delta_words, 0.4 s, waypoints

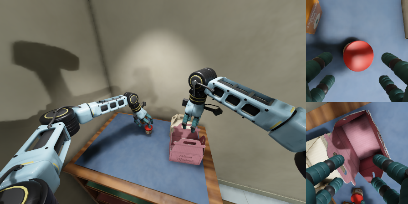R 176 337 348, 5 100 6, -57 8 -81, 37, tips 19 -24 131, 19 29 131, -19 29 131, -19 -29 131. L -51 491 512, 34 94 6, 84 -28 -46, 65, tips 19 41 131, 19 -41 132, -19 -41 132, -19 41 131. Base. Camera 585, 0 53 85, 100 0 0

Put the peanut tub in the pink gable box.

R right 4 down 14 away 4 tipaway 1 ccw 25 close 15t500507499i500490499m500490499r500510499 L down 1 tipaway 0 open 4t500502500i500498500m500498500r500502500 B501499500
